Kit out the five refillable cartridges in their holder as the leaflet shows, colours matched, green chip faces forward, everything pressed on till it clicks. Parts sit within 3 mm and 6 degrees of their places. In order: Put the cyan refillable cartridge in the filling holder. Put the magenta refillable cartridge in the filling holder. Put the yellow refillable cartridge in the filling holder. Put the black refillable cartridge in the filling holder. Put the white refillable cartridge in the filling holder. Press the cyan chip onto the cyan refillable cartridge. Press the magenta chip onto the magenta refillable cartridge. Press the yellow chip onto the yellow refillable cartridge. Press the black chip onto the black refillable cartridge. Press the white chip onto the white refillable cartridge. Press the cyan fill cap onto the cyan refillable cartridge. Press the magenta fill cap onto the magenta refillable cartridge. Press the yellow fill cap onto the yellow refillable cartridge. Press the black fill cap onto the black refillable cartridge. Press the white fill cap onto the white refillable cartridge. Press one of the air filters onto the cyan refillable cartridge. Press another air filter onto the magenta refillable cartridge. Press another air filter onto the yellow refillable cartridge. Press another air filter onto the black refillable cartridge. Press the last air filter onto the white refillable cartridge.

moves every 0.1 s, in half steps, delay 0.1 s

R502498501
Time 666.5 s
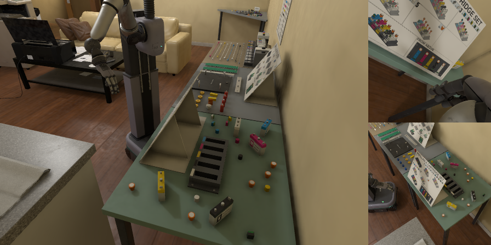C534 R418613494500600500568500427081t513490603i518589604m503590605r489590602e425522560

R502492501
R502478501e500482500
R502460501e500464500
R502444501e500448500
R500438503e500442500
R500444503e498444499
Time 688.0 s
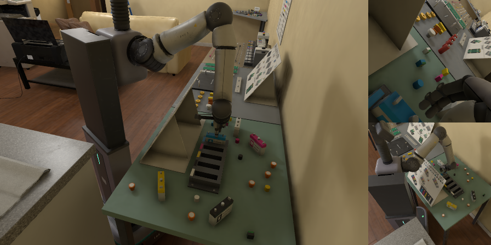C534 R541637443501600501530499595029t513517604i520559605m505559606r491535548e529527448

R622470490500572500500i500503500r501499505
R629480490500578500500
R633486493500580500500
R633494493500580500500r500500502
R628502491500576500500
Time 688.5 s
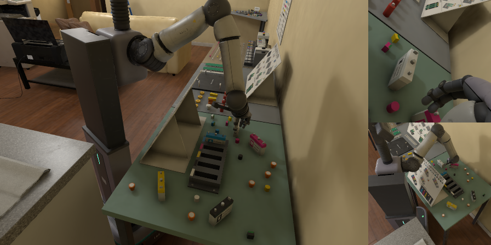C534 R564631441500600500570500572041t512513604i520566605m505566605r492534554e528524451

R602520494499560498500
R571534495499542498500
R537532498499524498500
hold
hold
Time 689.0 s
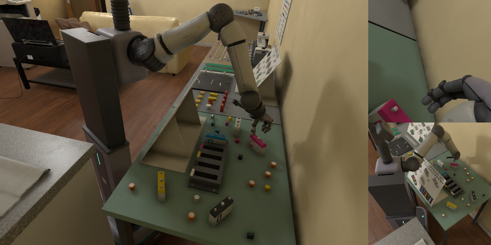C534 R583635440500600500592500540041t512512604i520566605m505566605r492534556e532529453

R498502501500502500500
R498500501
hold
hold
R500512500t500504500i500496500m500496500e502510487
R500528500t500505500i500495500m500495500
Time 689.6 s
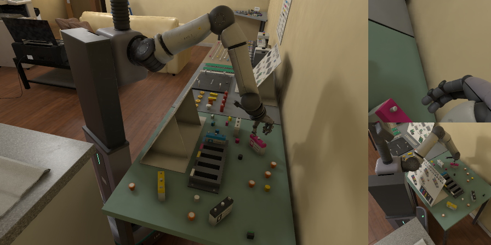C534 R584636439500600500593500538041t512512604i520566605m505566605r492534556e532530453

R499542498499498498500t500505500m500495500
R499546498t500504500i500496500m500495500
R500542500t500503500i500496500m501495500
R498536501t500503500i500496500m501495500
Rt500504500i500496500m500495500
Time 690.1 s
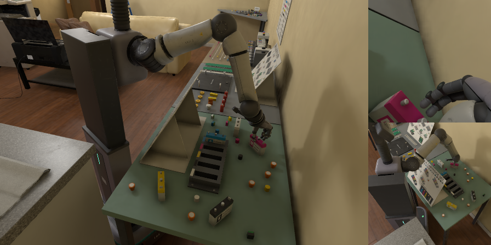C534 R584644439500600500592500539028t513518604i520559605m505559605r492534556e534536450

R498510501i500496500m500494500
Rt500504500i500496500m500494500
Rt500499500i500496500m500497500
Ri500496500m500500499
Ri500495500
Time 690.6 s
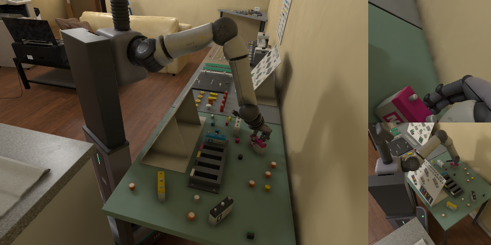C534 R584647439500600500592500539020t513521605i520554605m506553606r492534556e535538449

Rt500504500i500499500m500497499
Rt501512497i500497498m499493498r500500498
Rt502519495i499494497m499491497
Rt502520494i499492497m499491496r500500497
Rm500490496
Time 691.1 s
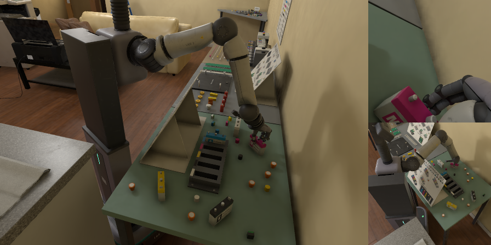C534 R584647439500600500592500539018t513522604i520552605m505551605r492534554e535538449

Rr500500498
R497494502500502500500r500500498
R491472500500510500500r500500498
R483448498500520500500
R466436496500542500500r500500498
R448438492500564500500
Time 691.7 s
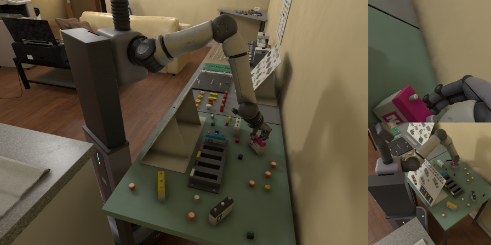C534 R584645439500600500593500536017t513522604i520552605m506551605r492534551e534535450

R434450488500582500500
R429458487498588501500r500501498
R427466488498592501500
R427470488498592501500
R425472489498592501500
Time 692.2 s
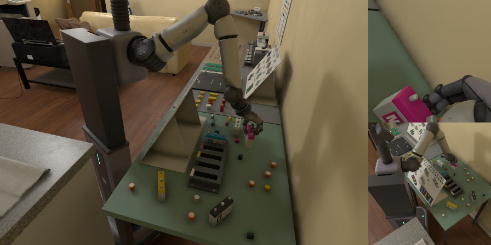C534 R573634437500600500599500490017t513522604i520552605m506551605r492534548e529524465

R425472489500592500500t501518495r500501499
R425472489500592500500
R427472488500592500500
R427472488498592501500
R427472488498592501500
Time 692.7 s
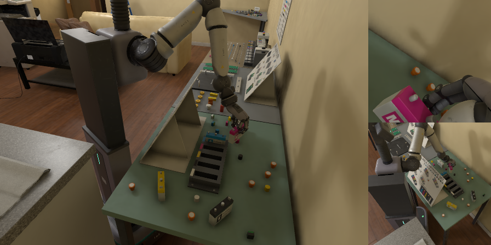C534 R557628434500600500569500427017t513522604i520552605m506551605r492536547e523521484

R427472488498592501500
R428474490497592499500
R428480490497590499500
R431492490498586501500e493530541
R442516491500572500500e513536520
